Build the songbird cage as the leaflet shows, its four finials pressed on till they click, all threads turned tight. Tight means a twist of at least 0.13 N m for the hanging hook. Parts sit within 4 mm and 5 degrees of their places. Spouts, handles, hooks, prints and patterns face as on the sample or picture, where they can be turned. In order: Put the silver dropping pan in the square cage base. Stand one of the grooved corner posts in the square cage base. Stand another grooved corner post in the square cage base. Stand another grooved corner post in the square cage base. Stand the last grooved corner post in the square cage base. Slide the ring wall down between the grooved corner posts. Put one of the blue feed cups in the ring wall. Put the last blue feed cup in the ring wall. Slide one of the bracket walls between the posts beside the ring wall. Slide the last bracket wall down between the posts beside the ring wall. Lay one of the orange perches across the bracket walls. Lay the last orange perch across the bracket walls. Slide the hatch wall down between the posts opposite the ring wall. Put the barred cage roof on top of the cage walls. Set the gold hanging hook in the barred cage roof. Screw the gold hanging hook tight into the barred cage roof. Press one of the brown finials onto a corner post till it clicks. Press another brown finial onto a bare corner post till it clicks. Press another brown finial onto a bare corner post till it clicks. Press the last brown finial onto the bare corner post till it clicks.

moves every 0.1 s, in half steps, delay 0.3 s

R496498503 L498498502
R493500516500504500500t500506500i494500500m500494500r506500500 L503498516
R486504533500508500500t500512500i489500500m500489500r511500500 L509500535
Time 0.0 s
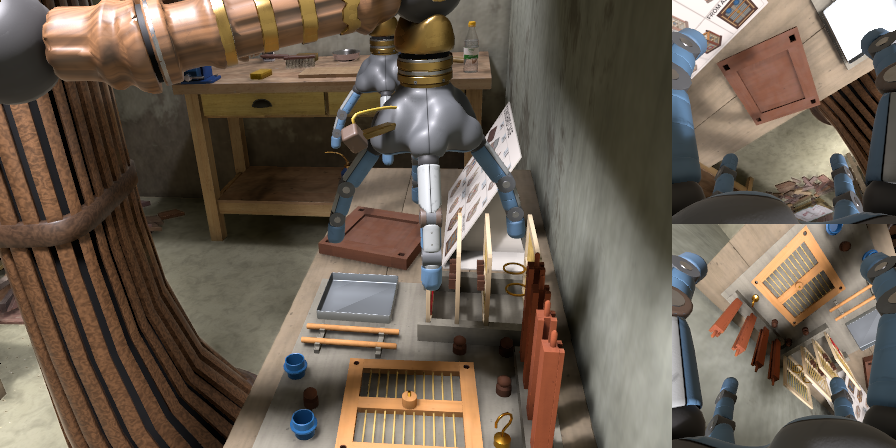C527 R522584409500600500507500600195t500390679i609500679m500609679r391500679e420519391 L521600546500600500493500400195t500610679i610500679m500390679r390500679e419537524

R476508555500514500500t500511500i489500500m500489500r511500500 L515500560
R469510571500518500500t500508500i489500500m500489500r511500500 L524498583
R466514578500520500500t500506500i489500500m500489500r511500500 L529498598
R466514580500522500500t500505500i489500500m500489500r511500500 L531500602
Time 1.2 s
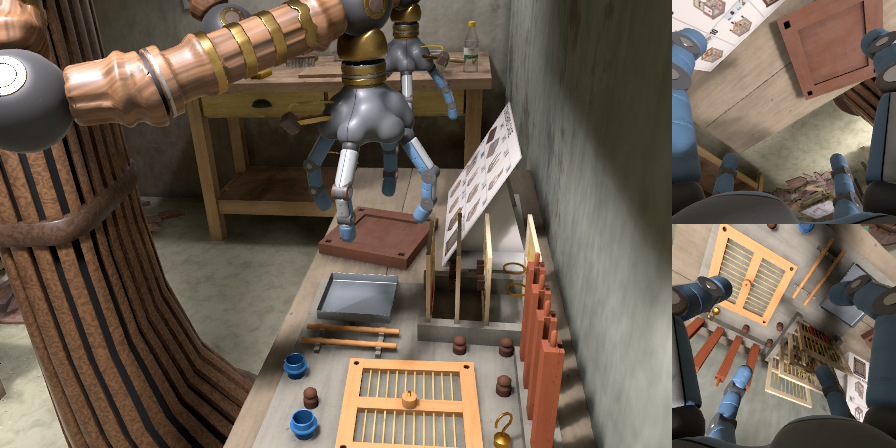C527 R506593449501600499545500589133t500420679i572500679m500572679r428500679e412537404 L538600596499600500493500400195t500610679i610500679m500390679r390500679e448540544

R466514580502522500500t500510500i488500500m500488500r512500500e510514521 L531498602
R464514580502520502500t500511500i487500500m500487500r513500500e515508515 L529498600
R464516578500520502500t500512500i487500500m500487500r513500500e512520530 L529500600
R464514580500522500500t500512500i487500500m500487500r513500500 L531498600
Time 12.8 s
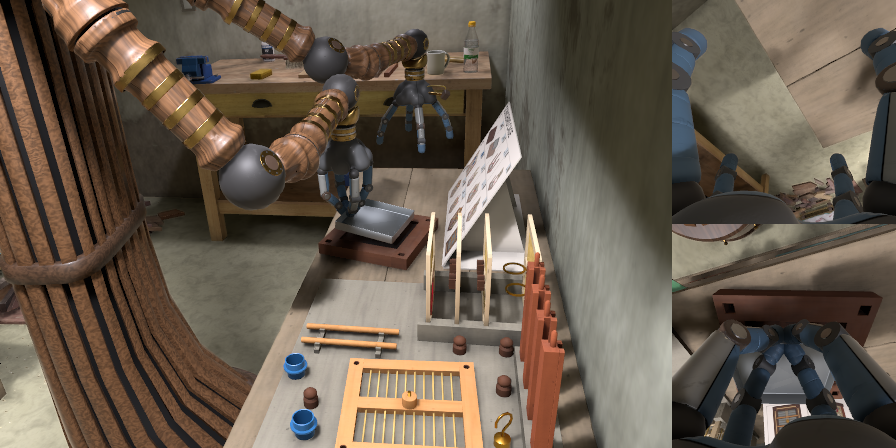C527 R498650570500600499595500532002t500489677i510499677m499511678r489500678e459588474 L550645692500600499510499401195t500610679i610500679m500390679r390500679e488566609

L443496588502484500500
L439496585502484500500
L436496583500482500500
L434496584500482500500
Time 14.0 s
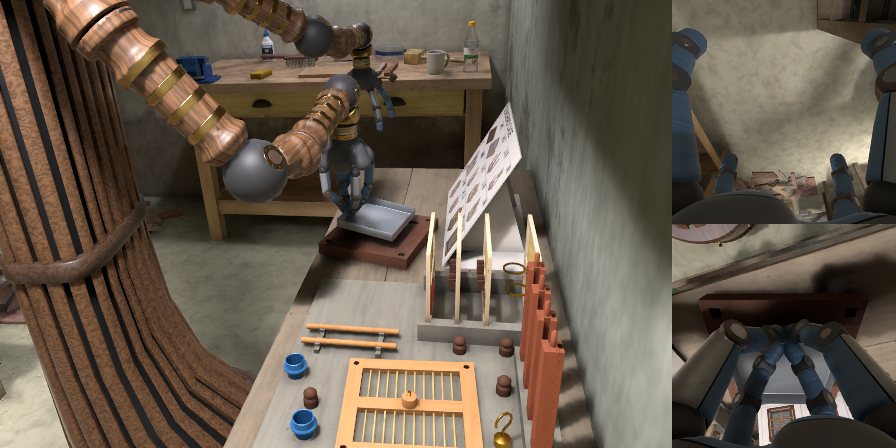C527 R499650573501600500595499531002t500489677i510499677m499511678r489500678e460588476 L508645750500600500548500412195t500610679i610500679m500390679r390500679e478559649

L414496551502484500500
L423496545500486500500
L440496536500490500500e475486541
L456496525500492502500
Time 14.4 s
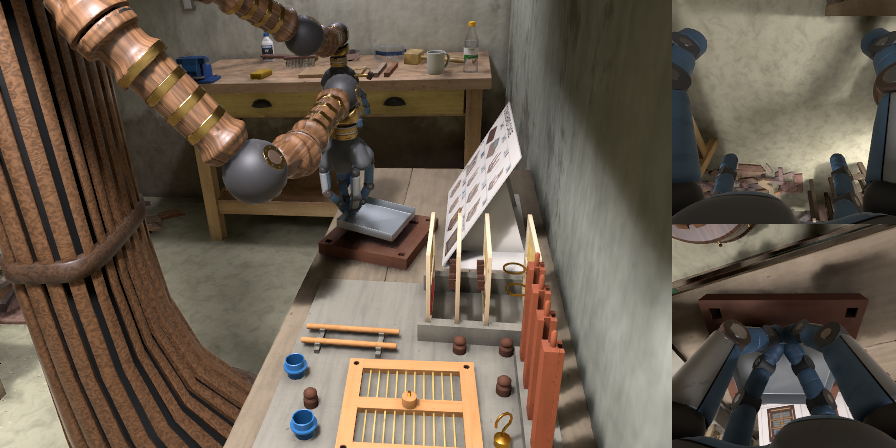C527 R499650573501600500595499531002t500489677i510499677m499511678r489500678e460588476 L491645761500600500557500418195t500610679i610500679m500390679r390500679e471559659

L478496512
L493496503502498500500
hold
hold
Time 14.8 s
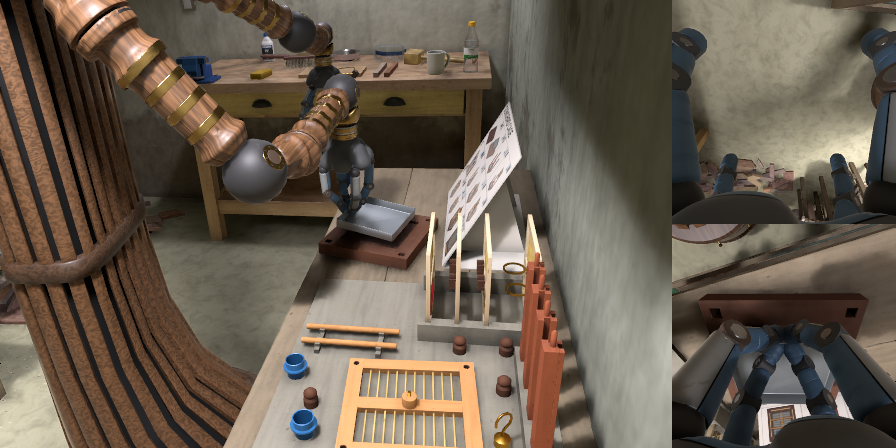C527 R499650573501600500595499531002t500489677i510499677m499511678r489500678e460588476 L481645767500600499562499421195t500610679i610500679m500390679r390500679e467557665

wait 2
L497496496
Rt500519487i472506480m507473481r527491480
L499496496
L499496496
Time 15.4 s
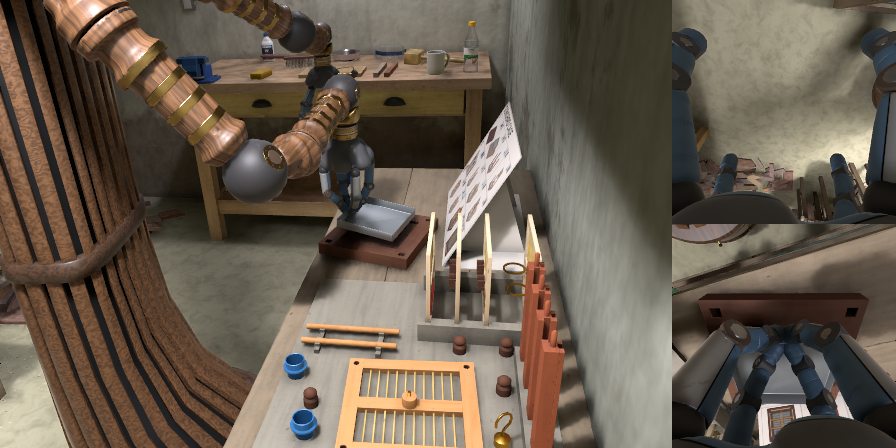C527 R499650573501600500595499531002t500489677i510499677m499511678r489500678e460588476 L481645767500600500562500422195t500610679i610500679m500390679r390500679e468557664

hold
hold
R500506498
R501516496498500500500
R501518496
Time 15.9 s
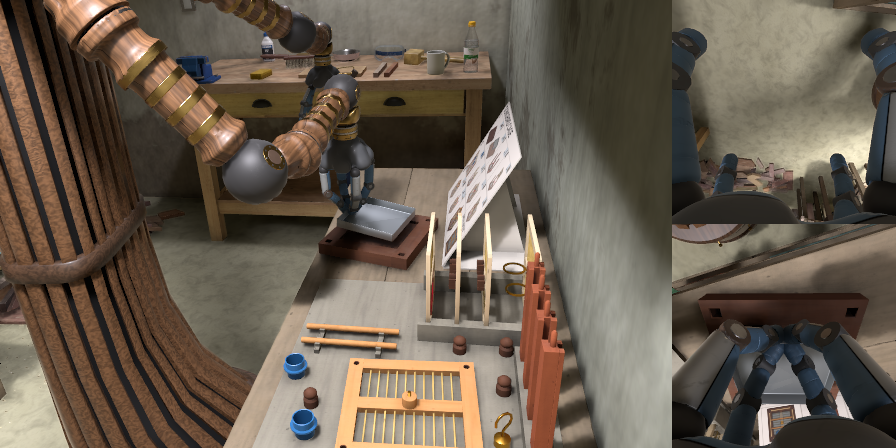C527 R499650573501600500595499531002t500489677i510499677m499511678r489500678e460588476 L481645767500600500562500421195t500610679i610500679m500390679r390500679e468557664

R502516498
R501516496
R503516495
R501516496
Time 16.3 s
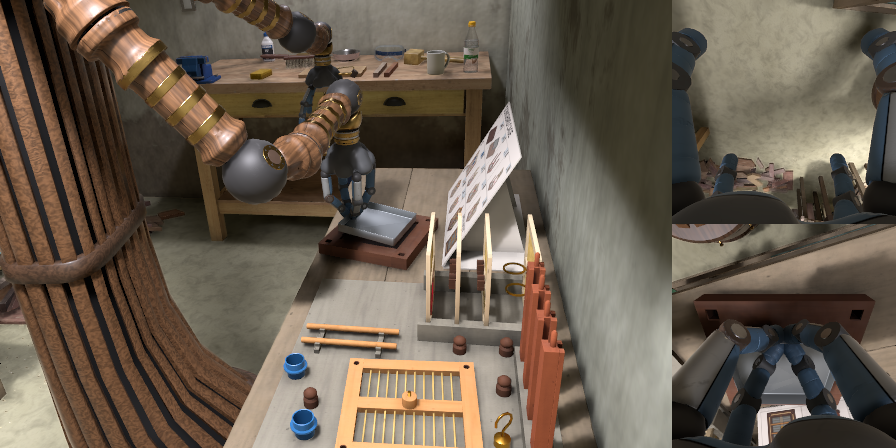C527 R500654573500600499595500531002t500489677i510499677m499511678r489500678e459588476 L481645767500600500562500421195t500610679i610500679m500390679r390500679e468557664

R498516498
R496510499
hold
hold
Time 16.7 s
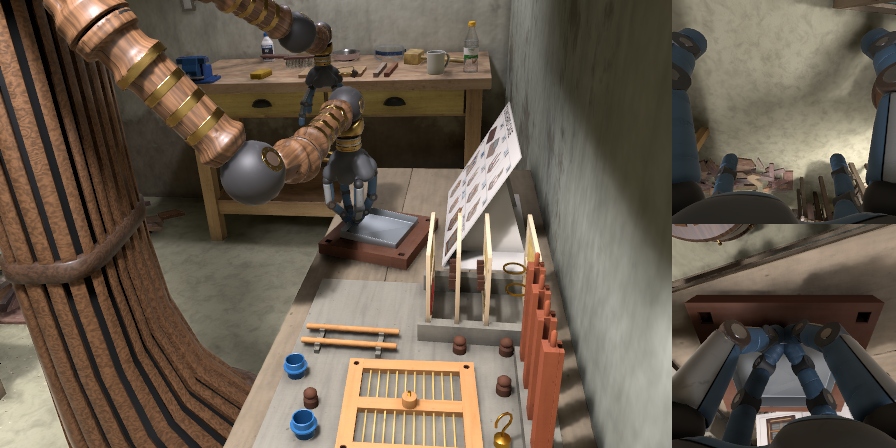C527 R500658572500600499595500531002t500489677i511499677m499511678r489500678e458589476 L481645767500600500562500421195t500610679i610500679m500390679r390500679e468557664

hold
Rm508474480r527490480
Rt500510494i485504491m504486491r514496491
Rt500501500i499500500m500499500r501500500
Rt500499500i501500500m500501500r499500500
Rt500499500i501500500m500501500r499499500
R498500498t500498499i502500499m501501499r499499499
Rt500498499i503500499m501502499r498499499
Rt500490500i511501500m501510499r491499499
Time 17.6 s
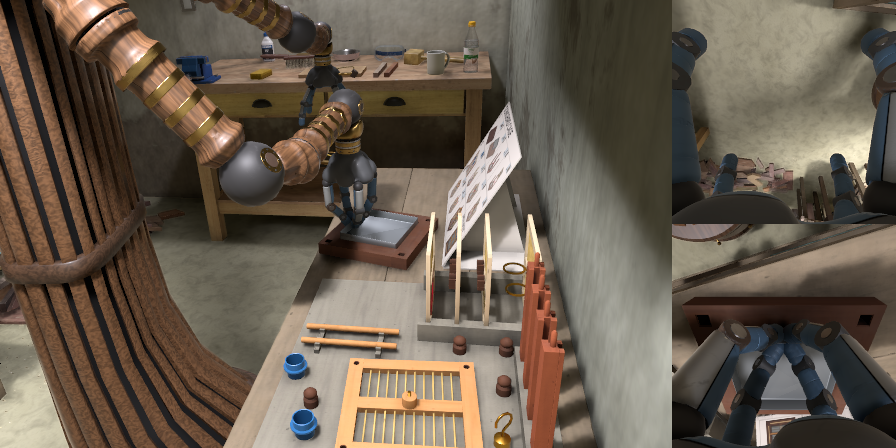C527 R500659572501600499595500531007t500487678i512499678m499514679r486501679e458589476 L481645767500600500562500421195t500610679i610500679m500390679r390500679e468557664

Rt500485501i516501501m501514500r486499500
Ri511501501m501511501r489500501
Rt500491501r494500501
Rt500495501i501500501m500501501r499500501
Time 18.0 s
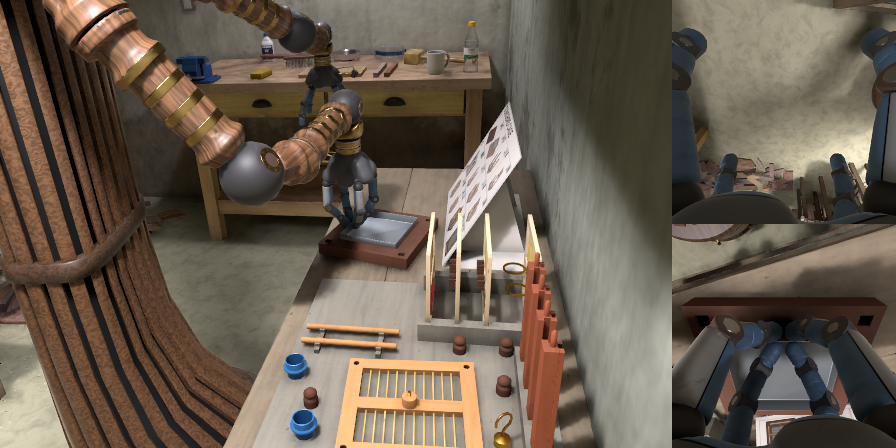C527 R500659572500600499595500531029t500475678i524500678m500524677r476500677e458589476 L481645767500600500562500421195t500610679i610500679m500390679r390500679e468557664

Rt500501500i498500499m500497499r503500499
Rt500511496i486500493m500486493r515500493
Rt500519491i476500486m500475486r525500486
R500488498t500519490i475500484m500475484r525500484
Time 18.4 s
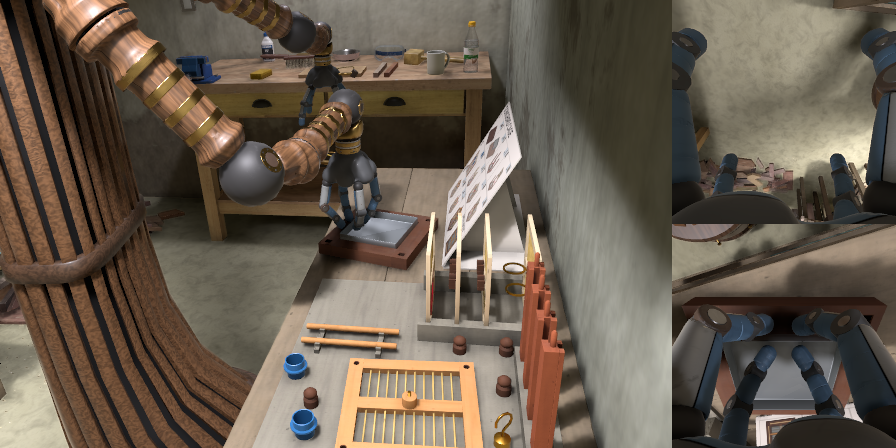C527 R500659572500600499595500531036t500470678i526500678m500526678r474500678e458589476 L481645767500600500562500421195t500610679i610500679m500390679r390500679e468557664

R499466496t500510495i486500492m500486492r514500492e516488497
R505446483500496500500t500487508i518502510m500516509r483500509e520484486
R515432459500492500500i522503511m500517509e521482472
R525432436500488500500i521502510r485501507
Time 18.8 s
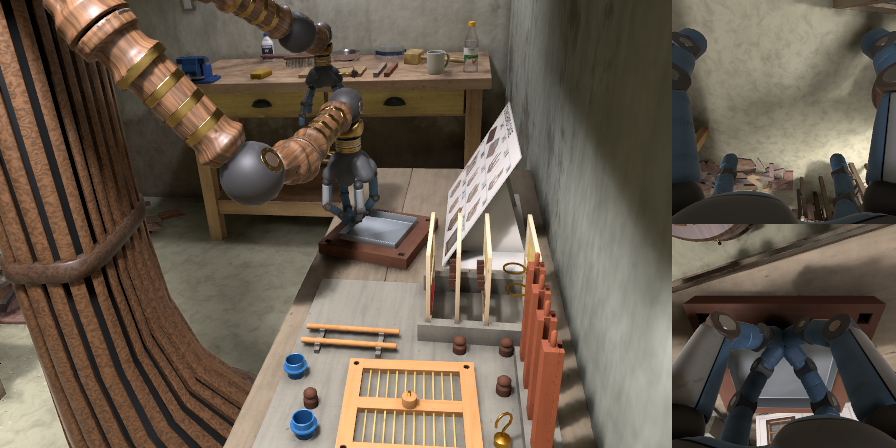C527 R500656572501600500595500531003t500487671i511498670m500510670r489500671e459588476 L481645767500600500562500421195t500610679i610500679m500390679r390500679e468558664

R532444421500486502500i505500502m500506502
R536452412498484502500i497500498
R538452409498482500500e515476440
R538452411498482500500e517472438
